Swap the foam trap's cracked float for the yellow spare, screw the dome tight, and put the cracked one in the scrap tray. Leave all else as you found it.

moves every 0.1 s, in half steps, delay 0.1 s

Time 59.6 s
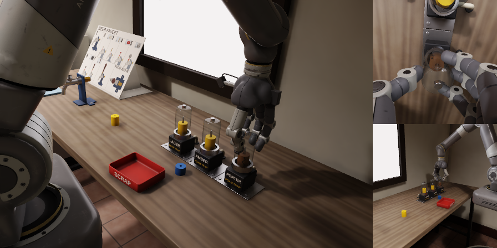C526 R542587410501600500561499579042t500470675i530518677m500536679r470515675e478468353

R501498498499400502500
R501498498497398501500
R500496500497398501500
R500496500497400501500
R500496500498400499500
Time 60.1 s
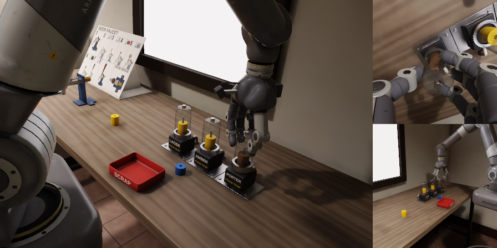C526 R543587410500600500468500595042t500470675i530518677m500536679r470515675e481469350

R500494500498400499500
R498494499498410499500
R502496501498428499500
R502500501499454502500t500520493i500492497m500477494r500498499
R502500501500480500500
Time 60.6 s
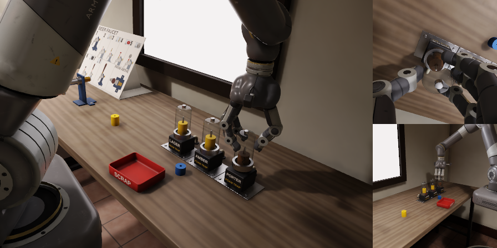C526 R543586411501600500407501537042t500470675i530518677m500536679r470515675e484470347

hold
hold
R501480498
R501458498
R498428499
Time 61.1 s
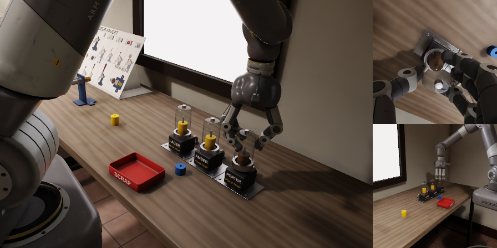C526 R544585411501600500404501529042t500470675i530518677m500536679r470515675e484470346

R497408496
R502420476499500502500
R508454452
R513512434
R511560426498500504500
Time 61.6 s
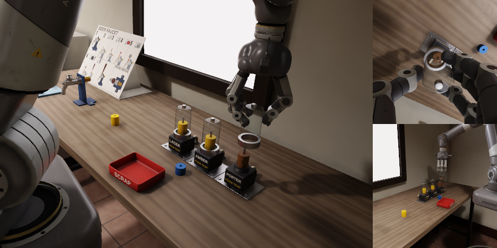C526 R544566405501600500404500529042t500470675i530518677m500536679r470515675e474465343

R511582426e521506478
R513584427499500502500
R511586431499500502500
R508584440
R505574462
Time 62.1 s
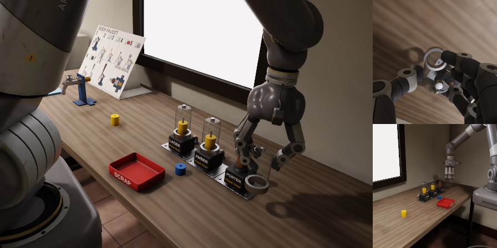C526 R548587385498600499404498529042t500470675i530518677m500536679r470515675e480467337

R502556483
R500536496
R500520500t500515496i500494498m500482496
R500508500t500505499i500498499m500494499r500499500
Rt500499500i500501500m500501500r500501500
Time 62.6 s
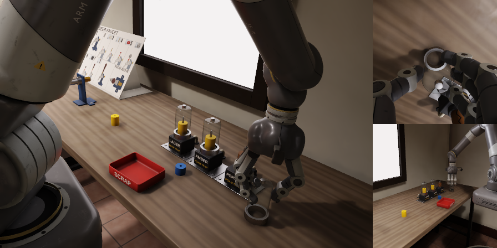C526 R548601380498600499404498529042t500470675i530518677m500536679r470515675e487470336

Rt500498500i500502500m500502500r500503500
Rt500497500i500503500m500503500r500504500
Rt500496500i500505500m500504500r500505500
Rt500487500i500521501m500511499r500523502
Rt500489500i500526500r500528502
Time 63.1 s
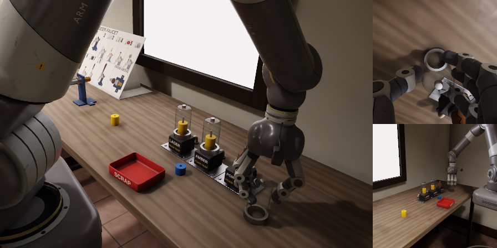C526 R548601380498600499404498529048t500467676i530520677m500539679r470517675e487470336

Ri500520500m500505499r500523502
Ri500508500m500498500r500510501
Rm500495500
Rr500499501
hold
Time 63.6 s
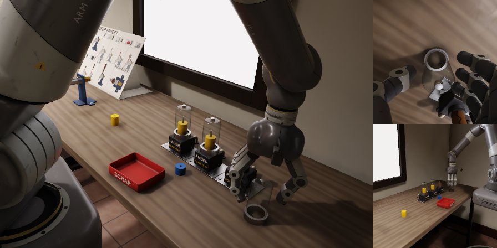C526 R548601380498600499404498529066t500456676i530544678m500545678r470543677e487470336

hold
R500478500m500499500
R500452500
R498420508500498500500
R495402525500494500500t500504500i500496500m500496500r500496500
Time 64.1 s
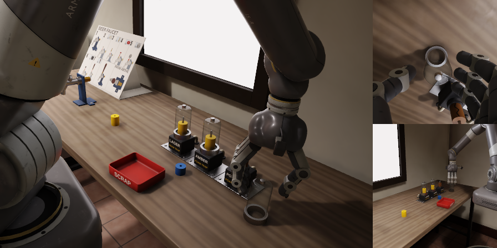C526 R548594380498600499404499529063t500456676i530543678m500543678r470543678e483469336

R490416560500486500500t500510500i500488500m500489500r500489500
R482448595500478500500t500503500i500499500m500498500r500498500
R481484613501474498500t500502500i500498500m500498500r500497500
R482516611501474498500t500505500i500495500m500495500r500496500
R487558582501480498500t500504500i500497500m500496500r500496500
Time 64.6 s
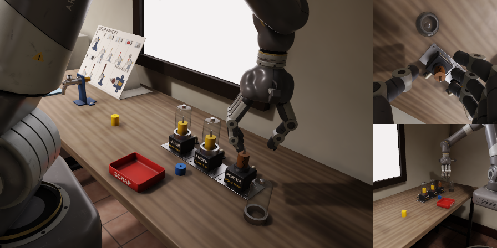C526 R544579402500600499401500511054t500461676i530538678m500538678r470537678e478466341

R492590548503488499500t500503500
R497584519t500509500i500492500m500491500r500491500
R499560502t500512500i500488500m500488500r500487500
R499530497t500512500m500487500
Rt500505500i500495500m500494500r500494500
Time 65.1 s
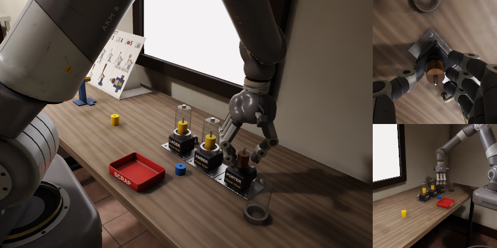C526 R543598411500600500400500504031t500471676i530527678m500526678r470525679e491474347

R500500500t500499500i500495500m500499500r500497500
Rt500502499i500499500m500497499r500499499
Rt500506498i500498499m500495498r500497499
Rt500510497i500498499m500494498r500496498
R500496500
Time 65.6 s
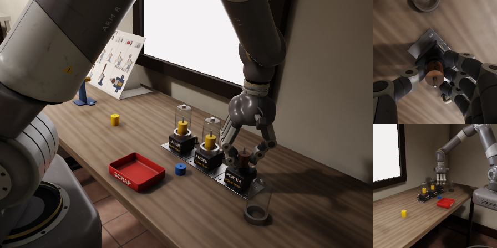C526 R543598411500600500400500504026t500474676i530522677m500524679r470520678e491474347

R500482500m500493498
R500460500m500492498r500498500
R498430499i500499500
R495408497
R474426486
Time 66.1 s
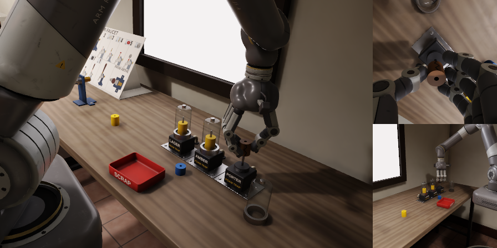C526 R543586411501600501400500504025t500477675i530520677m500525679r470517677e487471345

R452464476i500499500m500490497
R439518469
R435562464
R433582463
R433582463
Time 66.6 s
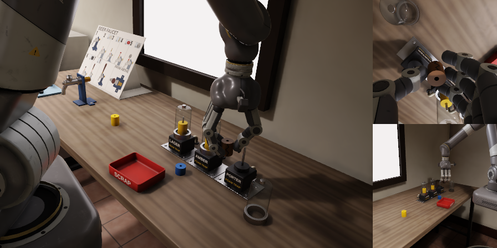C526 R528588403501600500400500504025t500477675i530519677m500525679r470516677e473464342

R436582467
R444582469
R461572479
R481556489
R493536496
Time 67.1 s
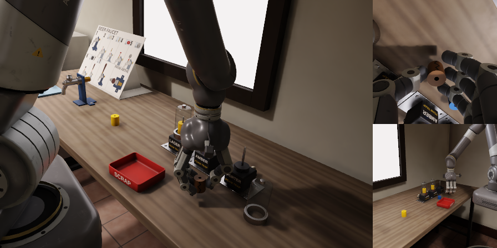C526 R514609396500600500400500504025t500477675i530519677m500525679r470516677e474465343

R500520500t500505499m500492498
R500508500t500502500m500497500
Rt500499500i500501500m500501500r500501500
R500500500t500498500i500503500m500502500r500503500
Rt500497500i500504500m500503500r500504500
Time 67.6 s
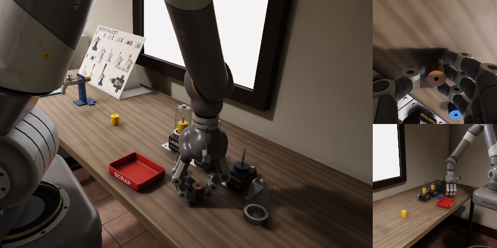C526 R514613395500600500400500504027t500476675i530519677m500526679r470516677e479467345

Rt500496500i500505500m500504500r500505500
Rt500492500i500509501m500506499r500512501
Ri500508501m500504499r500511501
Ri500507501m500502499r500509501
hold
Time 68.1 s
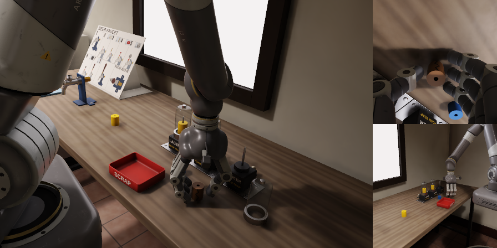C526 R514614395500600500400500504040t500468676i530529678m500532678r470528678e479467345

hold
hold
R500480500r500501500
R498454504498498499500
R490426515
R476410530499500502500t500498500i500502500m500502500r500502500
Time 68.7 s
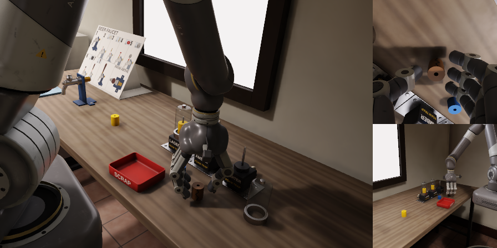C526 R514609396501600500400501503042t500467676i530531678m500532678r470531678e474465344

R458428557r500502500
R440458581i500502500
R430480594
R428492597
R429496596
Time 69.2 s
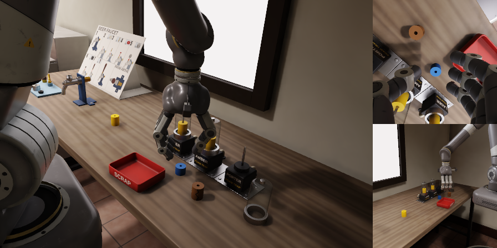C526 R501593413500600499400501503045t500465676i530533678m500534678r470533678e463462346

R429496596e533518539
R427496595
R426496597
R429498596
R429498596
